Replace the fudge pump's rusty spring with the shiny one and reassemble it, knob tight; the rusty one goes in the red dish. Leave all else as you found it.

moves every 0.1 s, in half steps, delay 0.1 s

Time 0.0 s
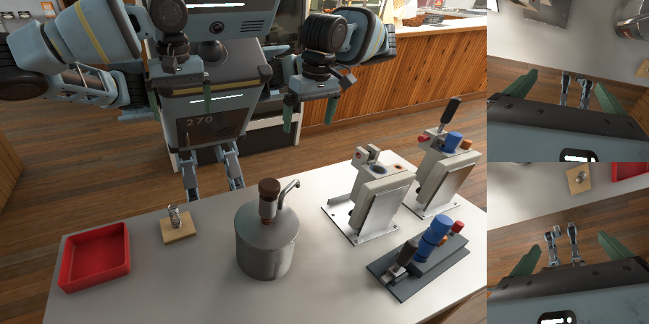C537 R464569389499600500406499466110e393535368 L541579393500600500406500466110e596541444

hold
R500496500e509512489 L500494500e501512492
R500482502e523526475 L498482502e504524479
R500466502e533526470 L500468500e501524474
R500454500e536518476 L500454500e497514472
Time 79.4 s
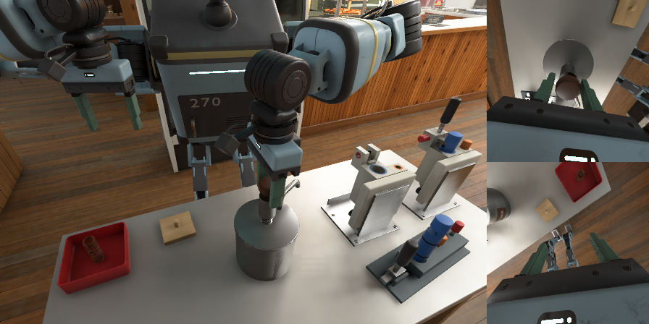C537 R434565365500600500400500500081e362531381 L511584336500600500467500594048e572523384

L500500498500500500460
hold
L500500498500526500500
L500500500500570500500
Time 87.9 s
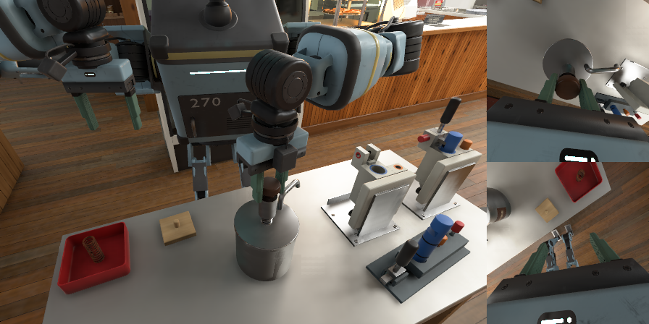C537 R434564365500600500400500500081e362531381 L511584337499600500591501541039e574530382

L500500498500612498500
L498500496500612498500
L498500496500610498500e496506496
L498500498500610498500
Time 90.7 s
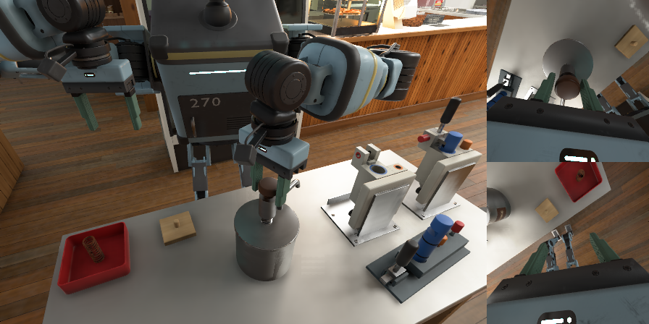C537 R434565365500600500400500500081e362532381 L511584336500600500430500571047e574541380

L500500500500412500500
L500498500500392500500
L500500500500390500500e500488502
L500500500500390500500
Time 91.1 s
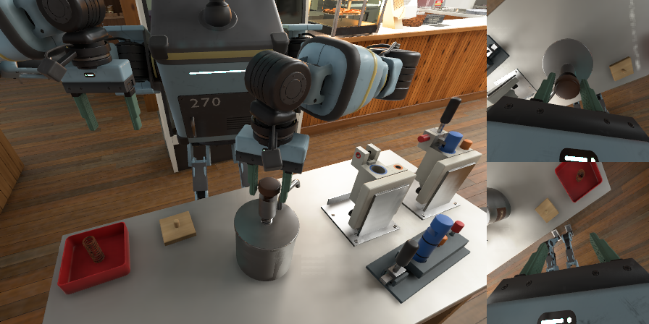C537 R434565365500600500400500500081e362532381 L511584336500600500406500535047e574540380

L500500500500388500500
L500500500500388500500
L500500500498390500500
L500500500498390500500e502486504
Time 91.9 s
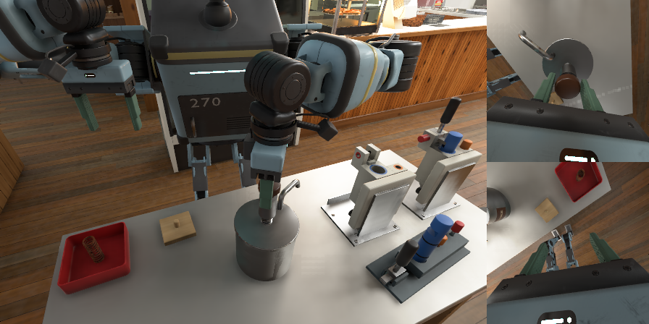C537 R434565365500600500400500500081e362532381 L511584337500600501486501401047e574537381

L500500500498390500500
L500500500498390500500
L500500500500390500500
L500500500500388502500e500486504
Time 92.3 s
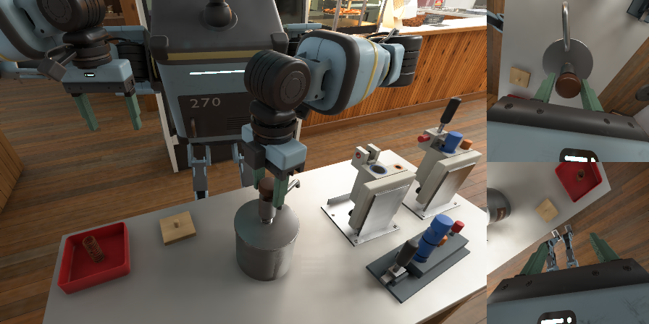C537 R434565365500600500400500500081e362532381 L511584336500600500563500422047e574534381

L500500500500388502500
L500500500500390500500
L500500500500390500500
L500498500498390500500
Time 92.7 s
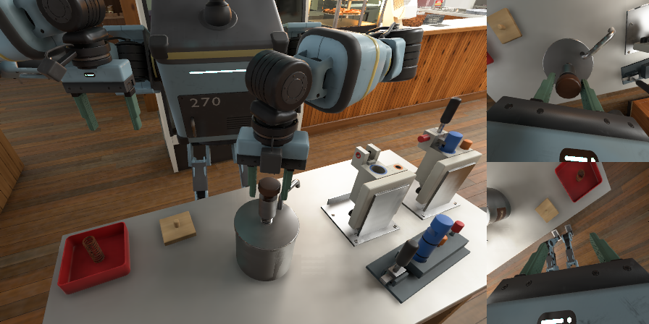C537 R434565365500600500400500500081e362532381 L511584336500600500599501485047e574532382

L500500500500390500500e494480503
L500500500500388500500
L500498498500388500500
L500500500500390500500
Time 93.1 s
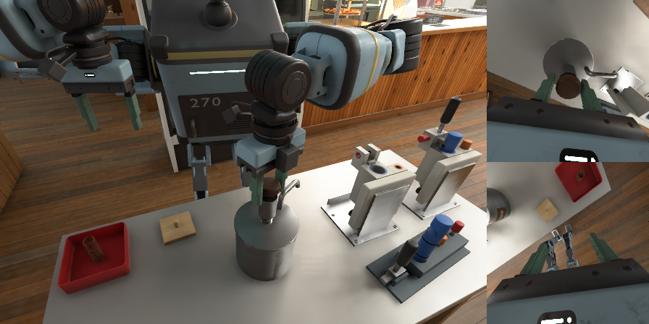C537 R434565365500600500400500500081e362532381 L511584336500600500571500571047e574528383

L500500500500390500500
L500500500498390500500
L500500500500398500500
L500500500500436500500
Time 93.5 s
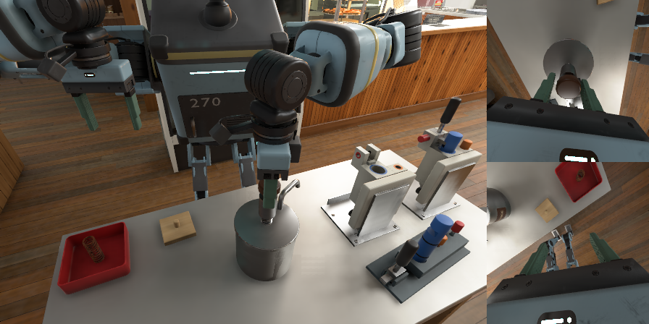C537 R434565365500600500400500500081e362532381 L511584336500600500496500600047e573525383

L500500500500476500500
hold
L500500500500500500460
L500500500500500500460
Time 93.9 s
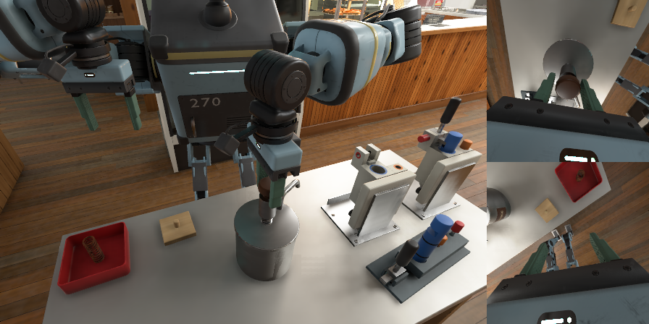C537 R434565365500600500400500500081e362532381 L511584336500600500467500594047e573524383

L500500500500500500460
hold
L500500500500508500500
L500500500500548500500e504502502
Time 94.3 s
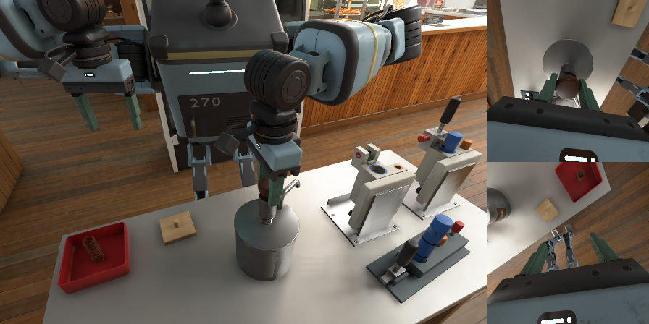C537 R434565365500600500400500500081e362532381 L511584337500600500467500594040e573524383

L500500500500588500500
L500500498500606500500
L500500498500610500500
L500500498500610500500
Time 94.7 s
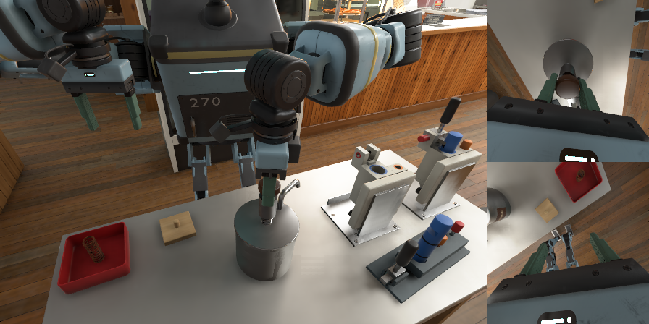C537 R434565365500600500400500500081e362532381 L511584337500600500521500598040e573526383

L500500498500610500500
L500500498500612498500
L500500498500612498500
L500500498502612498500e496506496
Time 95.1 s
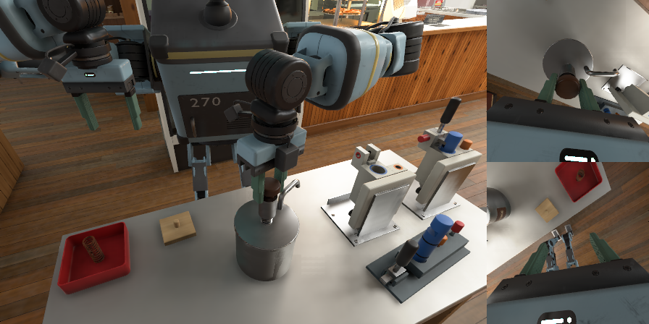C537 R434565365500600500400500500081e362532381 L511584337500600500586501550040e574530382

L500500496502610498500
L500500496500610498500
L498500496500610498500
L498500496500612498500
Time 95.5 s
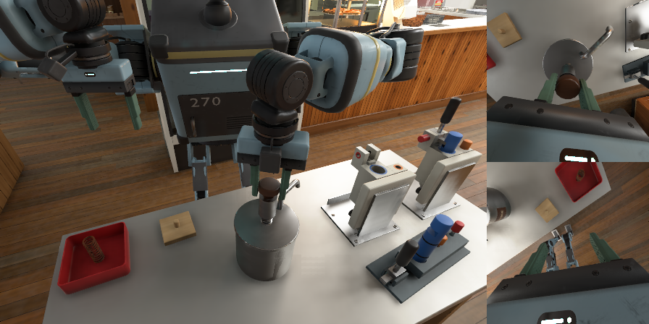C537 R434564365500600500400500500081e362532381 L512584337499600500598501480040e575533382

L498500496500612498500
L498500498498610500500
L496500498498610500500
L496500498500612500500
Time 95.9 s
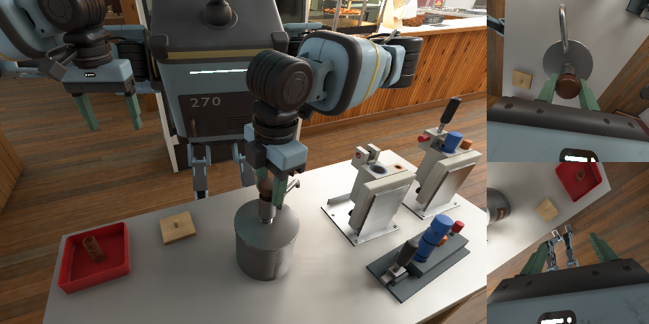C537 R434565365500600500400500500081e362532381 L512584337500600501542501409040e575536381

L496500498500612500500e498504498
L496500498500612500500
L496500500500612500500
L496500500500610500500
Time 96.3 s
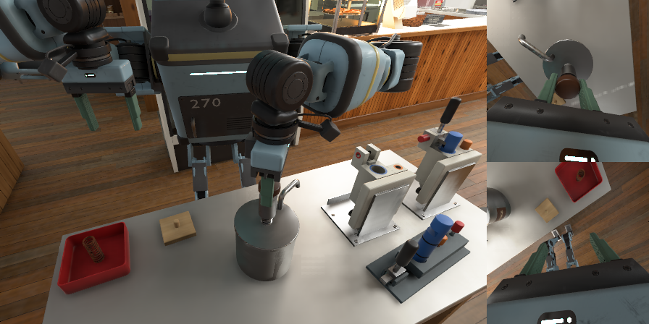C537 R434565365500600500400500500081e362532380 L512584336500600500470500405040e574537381

L496500500500612500500
L496500500500612500500e496500498
L496500502500612500500
L496500502500610500500
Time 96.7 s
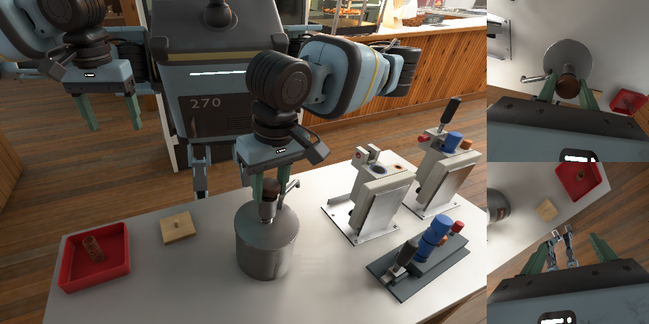C537 R434564365500600500400500500081e362532381 L512584336500600500405500468040e574539380

L498500502502610500500
L498500502502612500500
L498500502500604500500
L498500502500566500500
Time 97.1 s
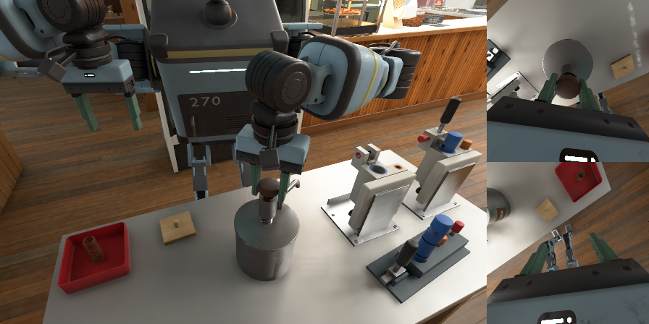C537 R434565365500600500400500500081e362531381 L511584336500600500408500539040e574540380

hold
hold
hold
L500500502500500500510
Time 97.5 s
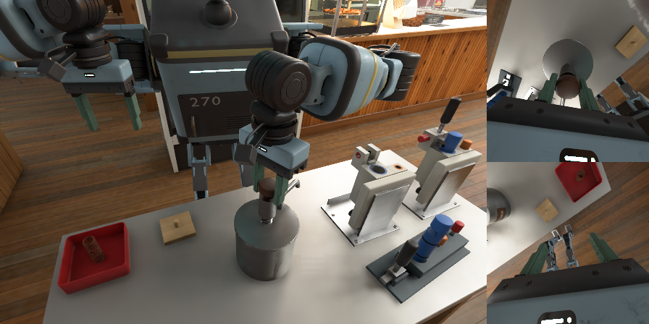C537 R434565365500600500400500500081e362531381 L511584336500600500430500571040e574541380

L500500502500500500508
hold
hold
L500500498500476500500
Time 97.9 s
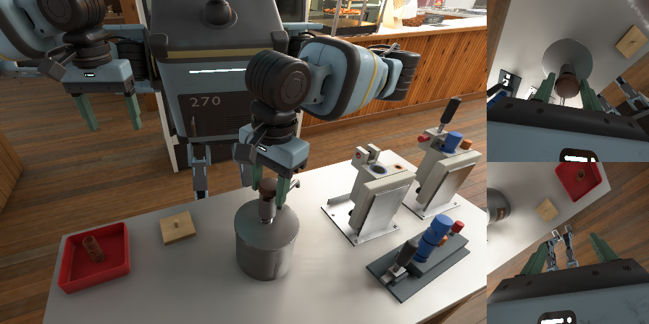C537 R434565365500600500400500500081e362531381 L511584337500600500430500572048e574541380

L500500498500434500500
L500500500500404500500
L500500500500394500500e498488500
L500500500500394500500
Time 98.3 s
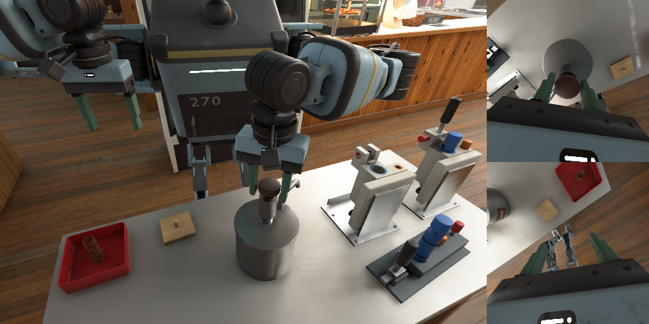C537 R434565365500600500400500500081e362531381 L511584336500600500404500527048e574541380

L500498500500394500500
L500500500500394500500
L500500500500394500500
L500500500500394500500
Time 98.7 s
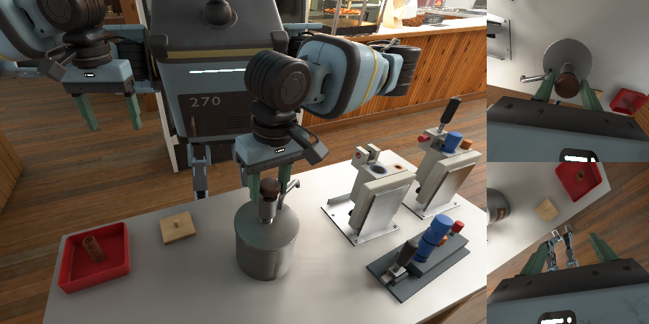C537 R434565365500600500400500500081e362531381 L511584336500600500414500450048e574539380

L500500500498394500500e500486502
L500500500498394500500
L500498500500394500500
L500502500500394500500
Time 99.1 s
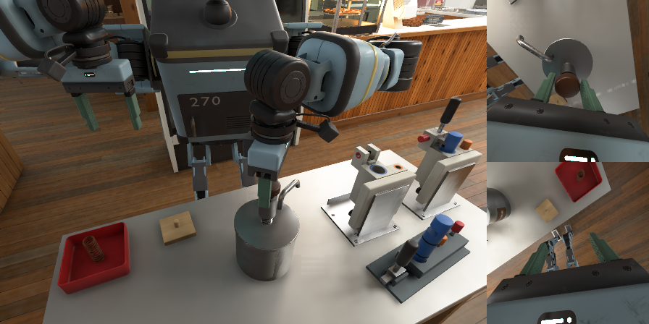C537 R434565365500600500400500500081e362531381 L511584336500600500476500403048e574537381

L500500500498394500500
L500500500498394500500
L500498500500394502500e500486502
L500500500500418502500
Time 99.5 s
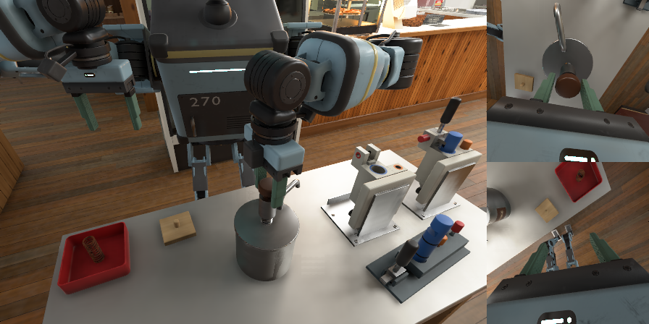C537 R434565365500600500400500500081e362531381 L511584336500600500553500415048e574536381

L500500500500460500500
hold
L500500500
L500500500500502500460
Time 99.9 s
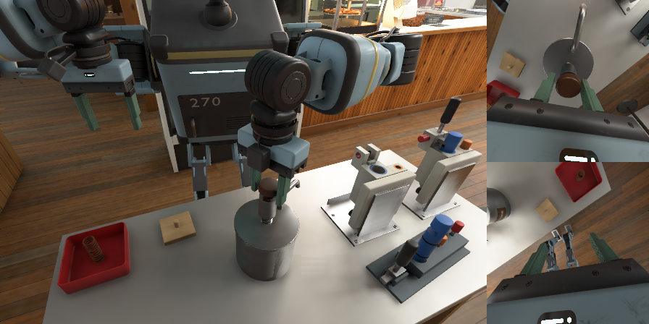C537 R434565365500600500400500500081e362532381 L511584336500600500574500433048e574534381

L500500500500500500460
L500500500500500500460
hold
L500502500
L500506500
L500506500500524500500
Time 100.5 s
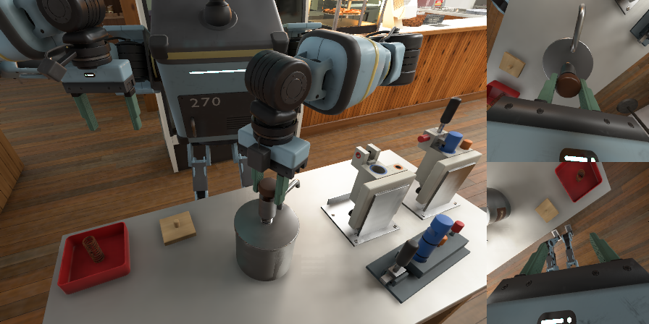C537 R434565365500600500400500500081e362532381 L511584336500600500574500433040e574534381

L500508502500566500500
L500508502500596500500
L500508500500606500500
L500508500500608500500
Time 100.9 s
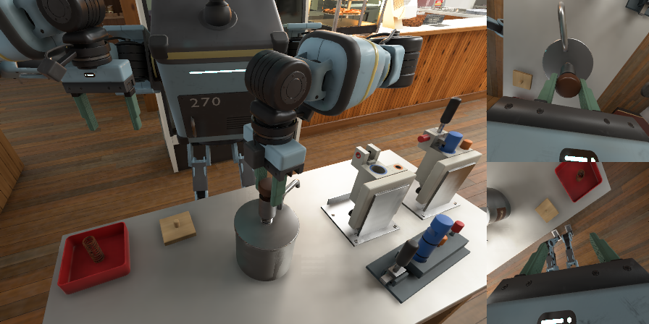C537 R434565365500600500400500500081e362532381 L511584336500600500540500408040e574535381

L500508500500608498500
L500508500500608498500
L500508500500608500500e502506500
L500508498502606500500
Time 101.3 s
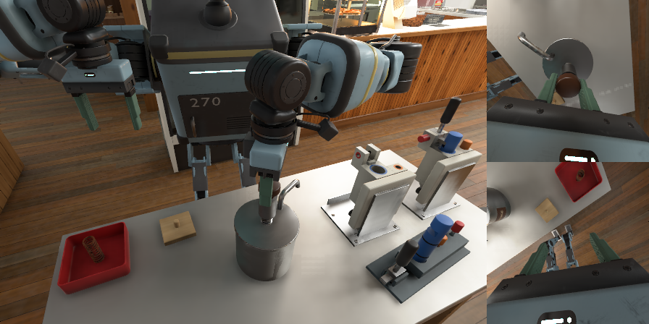C537 R434565365500600500400500500081e362532381 L511584337500600500462500407040e574538381

L500508498502606498500
L500508498502608498500
L500508498502608498500
L500508498502586498500
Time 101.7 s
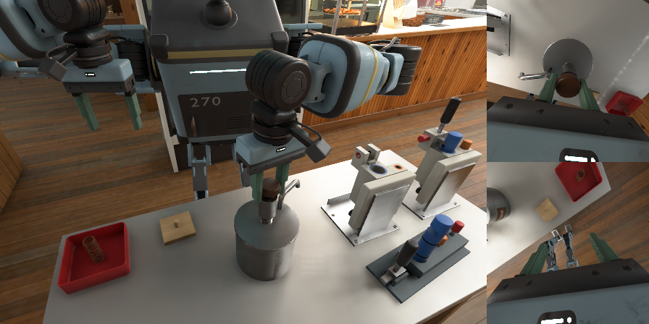C537 R434565365500600500400500500081e362532381 L511584337499600500408499461040e575539381

L500508498502544498500
L498506498500518500500
hold
hold
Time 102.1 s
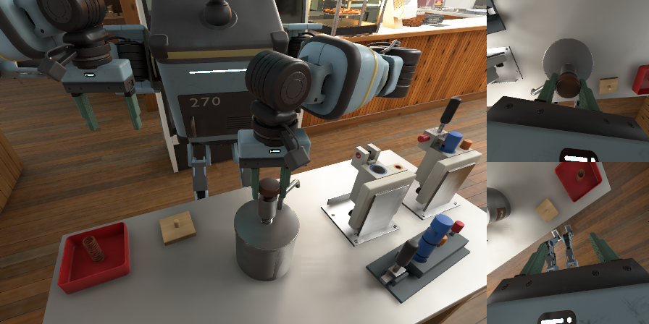C537 R434565365500600500400500500081e362532381 L512584337500600500400500496040e574540380

L498506498500506500520
hold
hold
hold
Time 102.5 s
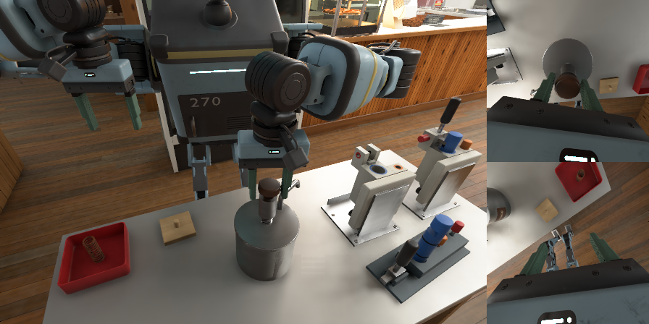C537 R434565365500600500400500500081e362532381 L511584337500600500400500497048e574540380

hold
hold
L500486500
L500472500
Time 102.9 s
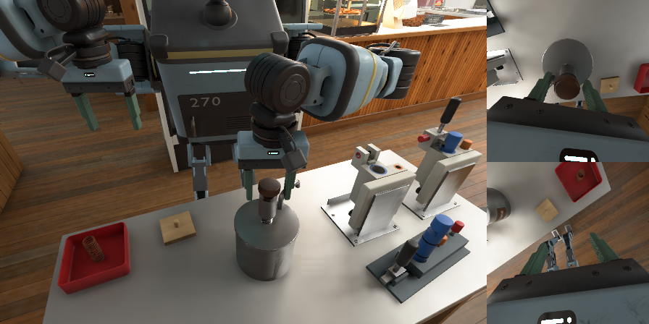C537 R434565365500600500400500500081e362532381 L511584336500600500400500499060e574540380

L500460500
L500454502500500500503
L507442509
Re500500500 L516438520500500500505e514454517
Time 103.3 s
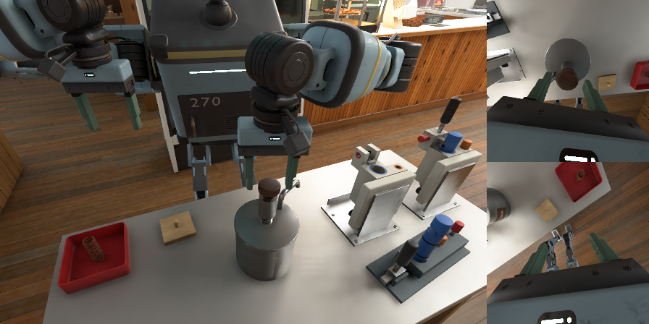C537 R434565365500600500400500500081e362531381 L511576337500600500400500499063e574536381

L535450542e541462528
L551468563500500500506e567478539
L560482572e574470550
L563488573502500500507e575474556
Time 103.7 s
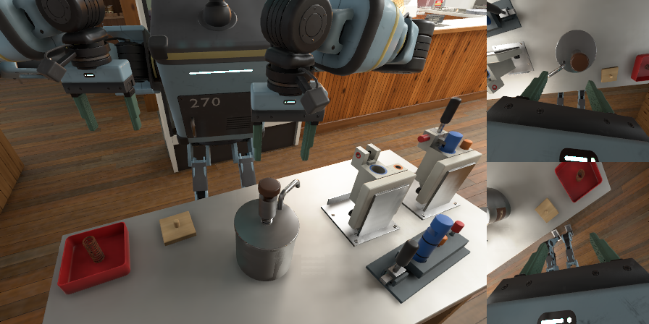C537 R434565365500600500400500500081e362532381 L518566345500600499400500499074e582529386

L563490575
L561492578502500502506
L561490576
L560492572502500500503
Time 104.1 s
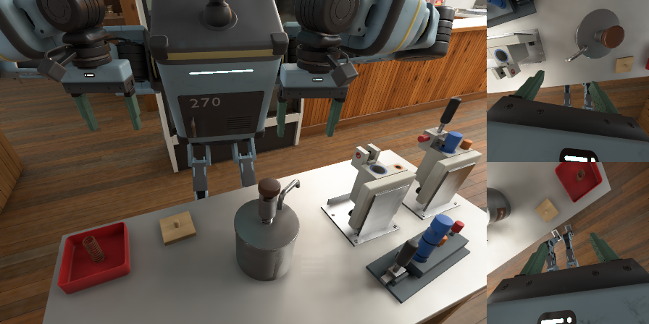C537 R434565365500600500400500500081e362532381 L530564359500600500400500499086e598526398

L549492557
L535494540e531500539
L517498522
hold
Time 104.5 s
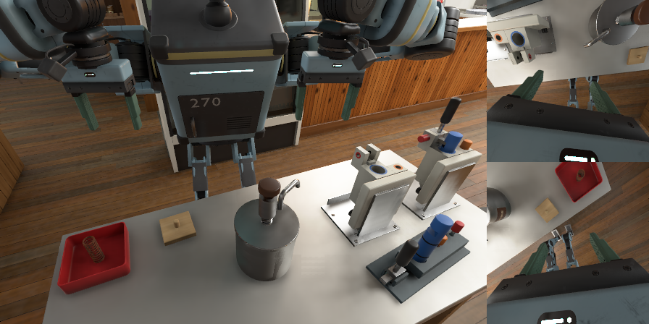C537 R434565365500600500400500500081e362532381 L543562374500600500400500499090e609527409

hold
hold
hold
hold
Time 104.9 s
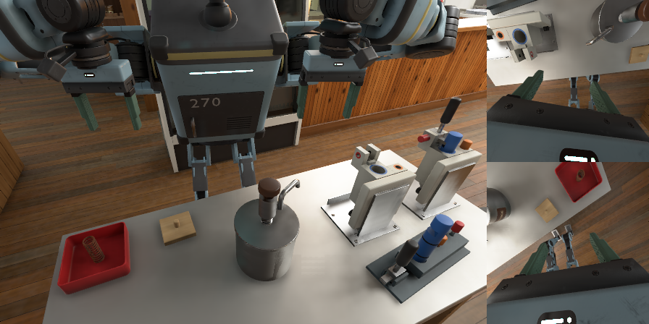C537 R434565365500600500400500500081e362532381 L543562375500600500400500499090e609527410

hold
hold
hold
hold
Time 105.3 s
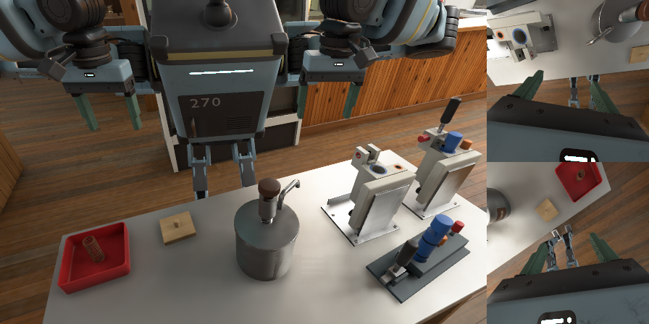C537 R434565365500600500400500500081e362532381 L543562375500600500400500499090e609527410

hold
hold
hold
hold
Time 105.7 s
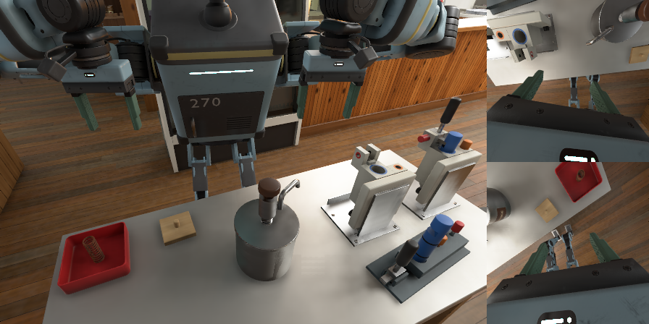C537 R434565365500600500400500500081e362532381 L543562375500600500400500499090e609527410

done
